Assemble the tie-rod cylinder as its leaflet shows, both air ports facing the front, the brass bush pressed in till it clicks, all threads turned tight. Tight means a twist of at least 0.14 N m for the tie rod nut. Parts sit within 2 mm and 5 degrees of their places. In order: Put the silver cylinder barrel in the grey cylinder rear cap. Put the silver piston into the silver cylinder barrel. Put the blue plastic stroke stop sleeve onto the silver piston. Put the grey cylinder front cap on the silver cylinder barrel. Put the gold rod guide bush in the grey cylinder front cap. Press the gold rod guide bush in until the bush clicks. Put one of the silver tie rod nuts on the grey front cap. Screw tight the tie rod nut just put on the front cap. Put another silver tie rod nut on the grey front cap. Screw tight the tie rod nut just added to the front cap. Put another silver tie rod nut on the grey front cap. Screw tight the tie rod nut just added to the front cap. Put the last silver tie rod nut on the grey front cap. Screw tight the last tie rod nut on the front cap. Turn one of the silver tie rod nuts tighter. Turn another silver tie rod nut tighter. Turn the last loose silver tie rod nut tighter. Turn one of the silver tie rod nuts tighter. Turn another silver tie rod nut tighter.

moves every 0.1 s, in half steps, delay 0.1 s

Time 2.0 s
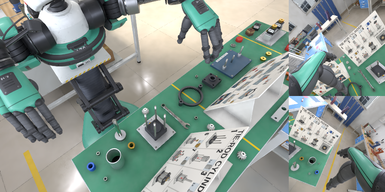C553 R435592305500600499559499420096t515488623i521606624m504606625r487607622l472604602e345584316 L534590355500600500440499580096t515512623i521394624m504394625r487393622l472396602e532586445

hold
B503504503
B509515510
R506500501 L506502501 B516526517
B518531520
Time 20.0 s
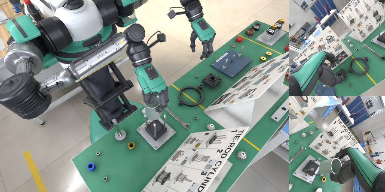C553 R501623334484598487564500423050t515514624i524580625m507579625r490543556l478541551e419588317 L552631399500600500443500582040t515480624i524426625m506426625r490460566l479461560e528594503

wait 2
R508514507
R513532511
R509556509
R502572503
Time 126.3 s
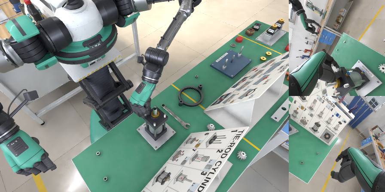C553 R421631289500600500571500429021t515522624i515572625m506543574r490540567l478539560e328599342 L493648336517593467590499543001t516464624i516441625m506456564r490458557l478459552e543588434

L504498499500542503500
hold
hold
L499498498
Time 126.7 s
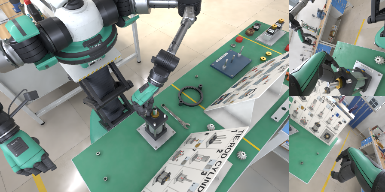C553 R421631289500600500571500429021t515522624i515572625m506543574r490540567l478539560e328599342 L493648336510593464597500526001t516464624i516441625m506455563r490458556l478458551e543593433

L499498498500498500500t500491497i501507498r500499500
L500496497500488500500t500497499i500502499r500499500
L502496499500474500500t500501500i500499500r500501500
L499498498500456500500t500502500i500499500r500501500e497448510
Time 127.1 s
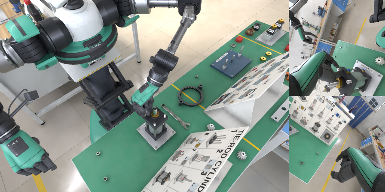C553 R421631289500600500571500429021t515522624i515572625m506543574r490540567l478539560e328599342 L493648336513593465594500535002t516464624i516439625m506455563r490457556l478458551e543591434

L497498500500444500500t500502500i500499500
L496498501500440500500t500502500i500499500
Re500498500 L496500501500436500500e491478487
L494500499500430500500
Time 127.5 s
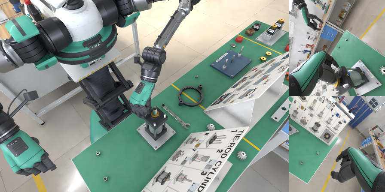C553 R421631289500600500571500429021t515522624i515572625m506543574r490540567l478539560e328599342 L493647336527593475570499571006t516467624i516437625m506455563r490458556l478458551e541580433

L496500495498424501500
L496498495497414500500
L495498494499400498500t500501500m500500501r500500501l500500501
L497498492500390500500t499502500m500501505r500500503l500502504e446496403
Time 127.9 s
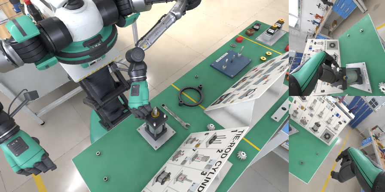C553 R421631289500600500571500429021t515522624i515572625m506543574r490540567l478539560e328599342 L493647336537593495514500599006t516467624i516437625m506455563r490458556l478458551e537581421

Re500506500 L497500492500386500500t499503500i499499500m500501504r500501504l500501503e431492399
L498500494500392497500m500501507r500501507l501502505
L498500497500404497500l500500503
L500498500502430499500r500501504l500500503
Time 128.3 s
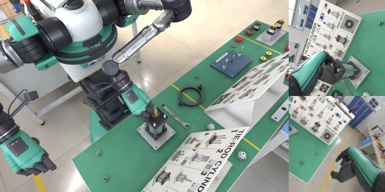C553 R421632288500600500571500429021t515522624i515572625m506543574r490540567l478539560e328599342 L492647335528593523436500577009t515470624i515436625m507457570r490459564l478460557e523581403

L500500503502466499500m500499503r500500502l500500502
Lm500500502r500500502l501501503
Lm500500502
Lm500500502
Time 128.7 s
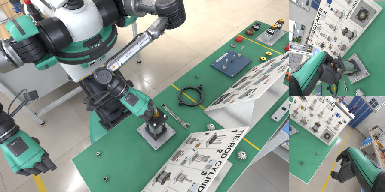C553 R421631289500600500571500429021t515522624i515572625m506543574r490540567l478539560e328599342 L492647335527593526429500571009t515470624i515436625m507456573r490460566l479461560e520583400

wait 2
L500502500501494502500t500496500i501504500
L500502500501488502500
L502502499i501504500
Lt500497500i499500500
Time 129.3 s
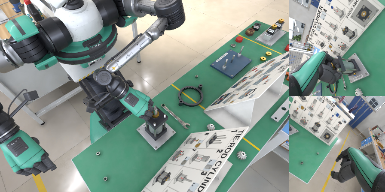C553 R421631289500600500571500429021t515522624i515572625m506543574r490540567l478539560e328599342 L492648335525593528426500567005t515467624i516438626m507456574r490460566l479461560e519583399

L503502500t499497501i499499500
L503500500500504500500
L501500502500516500500t500498500
L501500502500536500500t501496498i501506498l500500499e522486523
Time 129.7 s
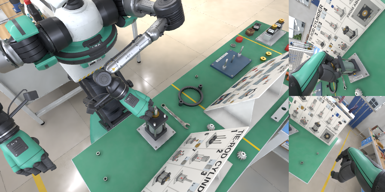C553 R421631289500600500571500429021t515522624i515572625m506543574r490540567l478539560e328599342 L492648335526592528428500569003t515465625i515438626m507456574r490460566l479461560e520583399

L500500503500570500500t501490496i502511497m500500497r500500497l500500497
L501500504500600500500t501486495i502515495e563480576
L500498507501614502500i502512496m500500497l501500497
L500498507501614502500t501485495m500500497r500500497l501499498
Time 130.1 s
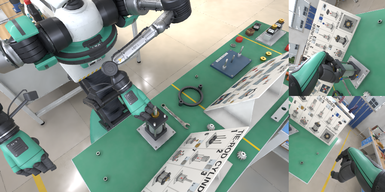C553 R421631289500600500571500429021t515522624i515572625m506543574r490540567l478539560e328599342 L493648335537592510476499597001t516465624i516442625m507456571r491460563l479461557e531580413

L502500506498604501500m500500497l501499498e557510595
Re500506500 L504498505498596501500m500500497r499500497l500500498e536494580
L504498505501586502500t501486495m500500497r499500497l500500498
L507500502500574503500e514490542
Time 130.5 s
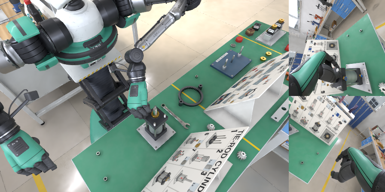C553 R421631288500600500571500429021t515522624i515572625m506543574r490540567l478539560e328599342 L492648336532593481555498583001t516464624i516441625m507456568r490460560l479460554e540579429

L504500502500566503500m500500497r500499497l500499498
L504498499498564501500e513530518
L504498499498566501500t500488496i502512496m500500497l500499498e517574510
L504498499500570503500
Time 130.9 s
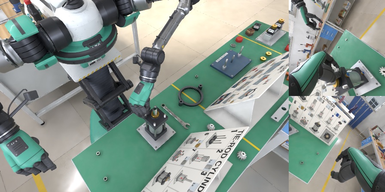C553 R421632289500600500571500429021t515522624i515572625m506543574r490540567l478539560e328600342 L493648336519593467588499548001t517464624i516441625m507456565r490459557l478459552e543586434

L504498499500554503500m500499498r500499499l500499499
L502498499500526503500
hold
L499498498500500500500t499488496i502511496r500499499
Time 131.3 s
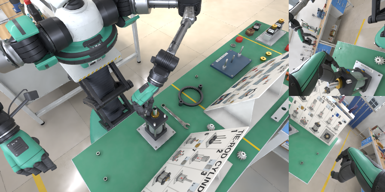C553 R421631289500600500571500429021t515522624i515572625m506543574r490540567l478539560e328599342 L493648336509593464597500525001t517464624i516441625m507455563r490458556l478458551e543593433

hold
Li502512496
Lt499491497i501509497
L499496498500492500500t499496499i500504499
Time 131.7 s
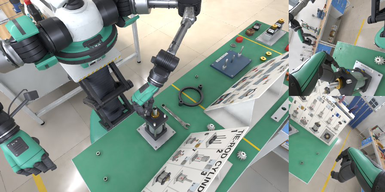C553 R421631289500600500571500429021t515522624i515572625m506543574r490540567l478539560e328599342 L493648336510593464597500526001t516464624i516441625m507455563r490457556l478458551e543593433

L502496499500480500500t500501500i500499500
L502496499500462500500e499464508
L498498501500446500500t500502500i500498500
L496500501500440500500t500502500i500499500
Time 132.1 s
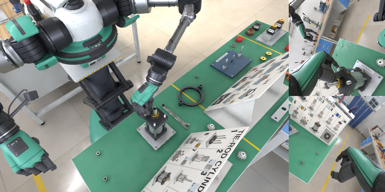C553 R421631289500600500571500429021t515522624i515572625m506543574r490540567l478539560e328599342 L493647335517593467589500545004t516465624i516439625m507455563r490457556l478458551e543586434

L496500501500436500500t500502500e489466488
L494500499500430500500i500499500
L495498496500424500500i500500499
L498498494497416500500
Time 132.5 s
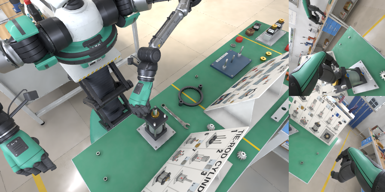C553 R421631289500600500571500429021t515522624i515572625m506543574r490540567l478539560e328599342 L493648336532593482551499586007t516468624i516437625m507455563r490457556l478458551e540581430

L497498492497402500500
L497498492499390498500t500501500m500500501r500500501
L497498492499386498500t499502500i499500501m500501505r500501502l500500503e433498395
L496500495499390498500i499499501m499501506r500502506l500502505e431502406
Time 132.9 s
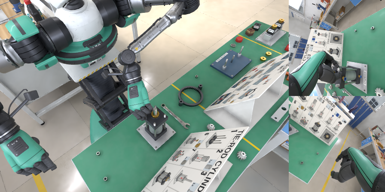C553 R421631289500600500571500429021t515522624i515572625m506543574r490540567l478539560e328599342 L493647335536593505488500599007t516468624i516438624m507455563r490458556l478458551e531581412

L498500497502402499500t499502500m500503505r500501504l500501503
L500500500502424499500m500502504l501502505
L500498500502460499500m500501504r500500502
Lm500500502
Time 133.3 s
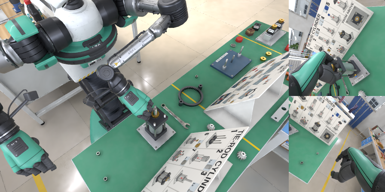C553 R421632288500600500571500429021t515522624i515572625m506543574r490540567l478539560e328599342 L492647335527593525430500572008t515470624i515437625m507458570r490459561l479461557e521584400

L500500503502498499500m500500502r500500502l500500502
Lm500500502r500500502
Ll500500501
Lr500500502
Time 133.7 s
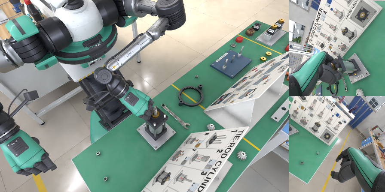C553 R421631289500600500571500429021t515522624i515572625m506543574r490540567l478539560e328599342 L492647335527593526430500571008t515470624i515437625m507458573r490459564l478461559e520584400

Lm499499501r500500502
hold
L500500500501498502500t500496500i501504500r500501501
L500502500500492500500i501505500m500499501e495496496
L500502500500488500500
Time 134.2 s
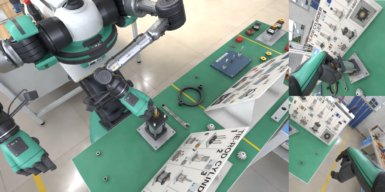C553 R421631289500600500571500429021t515522624i515572625m506543574r490540567l478539560e328599342 L492648335526593527427500568004t515467624i516439626m506457574r490460566l478461559e520584399

L502502499t500496500i499500500
hold
Lt500497500
L503500500500508500500t500498499i501506499
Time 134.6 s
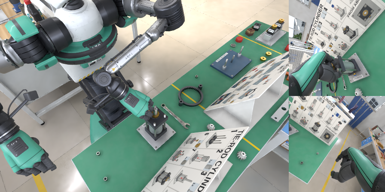C553 R421631289500600500571500429021t515522624i515572625m506543574r490540567l478539560e328599342 L492648335525593528426500567002t515465624i515438626m506456575r490460566l478461559e519584398

L501500502500522500500t500493498i502511497m500500497r500499498l500500498
L501500502500546500500t501488496i503515495r500500497l501500497
L500500503500580500500t501491497i502510497m500500497e551484557
L499500506501604502500t501489496i501509497m500500497r500500497l501499497
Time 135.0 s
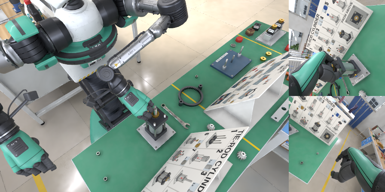C553 R421631288500600500571500429021t515522624i515572625m506543574r490540567l478539560e328599342 L493648335534592518453500588001t515466624i517442625m506456572r491460563l479461557e526582405

L499500508501614502500t501486496i501509497m500500497r500500497e572494598
L500500507498612501500t501485495i501511496m500500497l500500498
L502500506498602501500t501486495m500500497r500500497l500500498e550506592
L504500505501594502500i502512496m500500497l500500498e529492570
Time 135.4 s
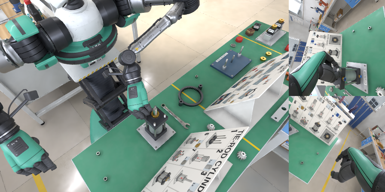C553 R421631289500600500571500429021t515522624i515572625m506543574r490540567l478539560e328599342 L492648336535592486539499592001t516464624i516441625m506456568r491460559l479460554e538582425

L504500505501582502500m500500497r500499497l500499498
L504498502500572503500t501488496m500500497l500499498
L504498502500566503500
L504498499501564502500t501487496m500500497r499499499l500499499
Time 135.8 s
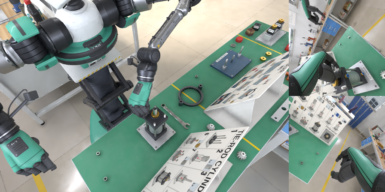C553 R421631289500600500571500429021t515522624i515572625m506543574r490540567l478539560e328600342 L493648336523593470581499559001t516464624i516441625m506456565r491459557l479459552e542582433

L504498499500568500500e512572503
L506498501498566501500
L503498500500542503500t500486495m500499499r500498499
hold
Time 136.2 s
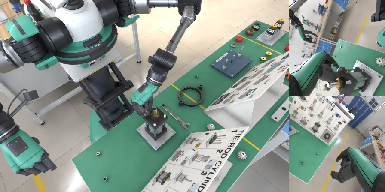C553 R421631289500600500571500429021t515522624i515572625m506543574r490540567l478539560e328599342 L493648336510593463597500526001t517464624i516441625m506455562r490458556l478458551e543594433

hold
Lt499488496
L500498500500488500500t500494498i501506498
L502496499500474500500t500499500i500499500
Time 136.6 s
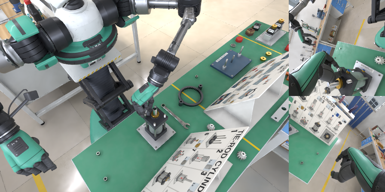C553 R421631289500600500571500429021t515522624i515572625m506543574r490540567l478539560e328599342 L493648336512593464595500531002t517465624i516441626m506455562r490457556l478458551e543593433

L500496500502458499500t500501500e498454507
L497498500502446499500t500502500i500499500
L497500500500440500500t500503500i500499500e489434498
L497500500498436501500t500504500i499498500
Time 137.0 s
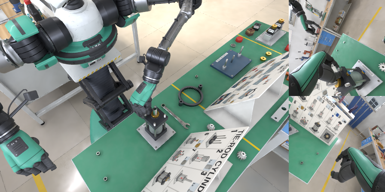C553 R421631289500600500571500429021t515522624i515572625m506543574r490540567l478539560e328599342 L493647336525593472575499566006t517467624i516438626m506455562r490457556l478458551e542582433

L494500499500434500500t500502500i499498499e485460479
L496500498500432500500
L496498495498426501500
L495496494497410500500m500500501r500501501
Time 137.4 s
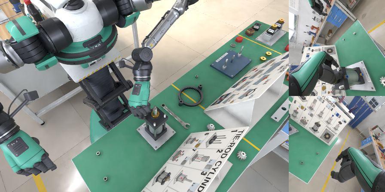C553 R421631289500600500571500429021t515522624i515572625m506543574r490540567l478539560e328600342 L493647336535593489531500595008t517469624i515436625m506455562r490457556l478458551e538578427

L495498494499396498500t499501500m500502504r500500503l500500503e451490409
L497500492499388498500m500501508r500501504l500502505e436488398
L497500492500388500500m500501505r500501503l500501503e429502403
L498502497502398499500t499501500m500500503r500503504l501502505e435516418
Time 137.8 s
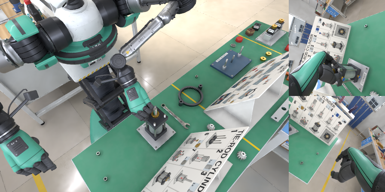C553 R421632289500600500570500429021t515522624i515572625m506543574r490540567l478539560e328600342 L493648335534593514462500592008t516469624i515436625m507456568r490458560l478460555e526577408

L499498498502418499500m500501504r500502504
L498498501502452499500
Lr500500502l500500502
L500500503m500500502r500500502
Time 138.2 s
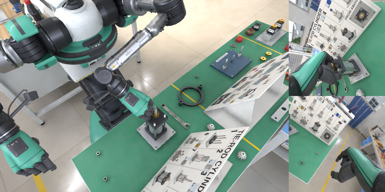C553 R421631289500600500571500429021t515522624i515572625m506543574r490540567l478539560e328599342 L492647335527593526430500571008t515470624i515436625m507458572r490460564l479461559e519580400

Lm500499502
Lr500500502
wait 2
L500502500500492500500t500498500i500502500
L502502499500488500500t500496500i501504500
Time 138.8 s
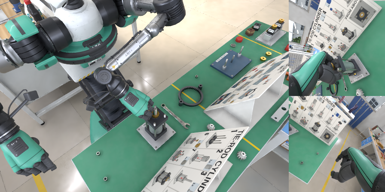C553 R421631289500600500571500429021t515522624i515572625m506543574r490540567l478539560e328599342 L492647335527593527429500571009t515470624i515436625m507457574r490460566l479461560e519580399

L502502499500492500500
L503502498t500496500i501504500
Lt500497500i500499500
L501500502500504500500t499497500
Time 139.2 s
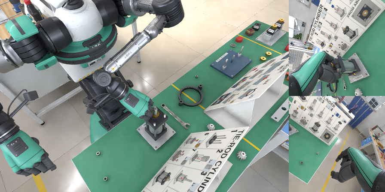C553 R421631289500600500571500429021t515522624i515572625m506543574r490540567l478539560e328599342 L492648335526593528426500567003t515466624i516439625m507457574r490460566l479461560e518580398

L501500502500514500500t500498499i500503499r500499500
L501500502501530502500t500493497i501510497m500500498r500499498l500500498e516486518
L501500502501558502500t501488496i502514496m500500497r500500497l501500497
L501500504500582500500t501487496i502513496m500500497r500500497
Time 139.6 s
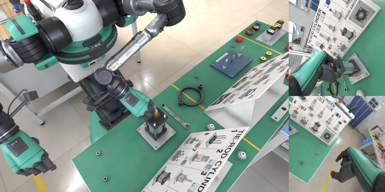C553 R421631288500600500571500429021t515522624i515572625m506543574r490540567l478539560e328599342 L493648335531592522444499583001t515465624i516442625m507457572r490460564l479461558e522578403

L499498506498592501500t501488496i501509497m500500497r500500497l501499497e562490574
L499498506500594500500t501486495i501510496m500500497r500500497
L502500506500596500500m500500497r500500497l500500498e557502585
L504498505501594502500m500500497r500500497l500500498
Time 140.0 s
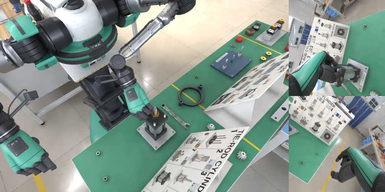C553 R421631289500600500571500429021t515522624i515572625m506543574r490540567l478539560e328599342 L492648335538592500501499600001t516465624i516442624m507456569r490460561l479460555e534577419

L504498505501588502500t501487496i502510497m500500497l500500498
L504500505501584502500m500500497r500499497l500499498e519490556
L505500504500576503500
L504498502498566501500m500500497l500499498
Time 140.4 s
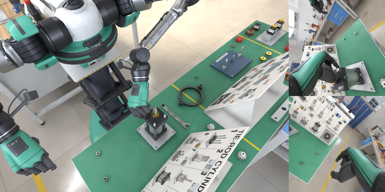C553 R421631289500600500571500429021t515522624i515572625m506543574r490540567l478539560e328599342 L493648336529593476566499575001t516464624i516441625m507456565r491459558l479459553e539576431

L504498499498548501500t500488496i501512496m500499498r499499499
hold
L500498497500506503500
Lm500499499r500499499
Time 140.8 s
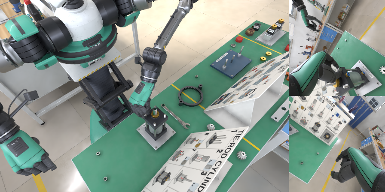C553 R421631289500600500571500429021t515522624i515572625m506543574r490540567l478539560e328599342 L493648336522593470580500559001t516465624i516442625m507455563r490458557l478459551e541579433

hold
hold
L502500499t500494498i501506498
L502500499500498500500t500499500i500500501m500501501
Lt500501500i500499500
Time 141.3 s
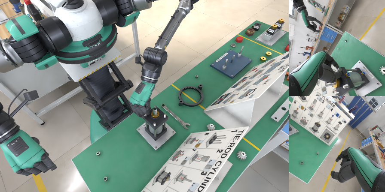C553 R421631289500600500571500429021t515522624i515572625m506543574r490540567l478539560e328599342 L493648336522593470580501559002t516465624i516441625m507455563r490458556l478459551e541579433

L503498500t500502500i500499500
Lt500502500i500498499
Lt500502500
hold
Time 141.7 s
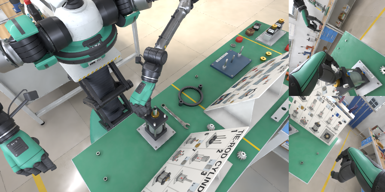C553 R421631289500600500571500429021t515522624i515572625m506543574r490540567l478539560e328599342 L493648335522593470580500560006t516468624i516438625m507456563r490458556l478459551e541579433

hold
hold
R507508500497488500500 L500476500t500506500i500494500m500500502r500501502l500501502e495482504
R514520499494474499500 L501450502t499510500i499490500m500500504r500503503l501503503e494474509
R523530498490460497500 L500430503502498499500r500502506l500502505e496474515
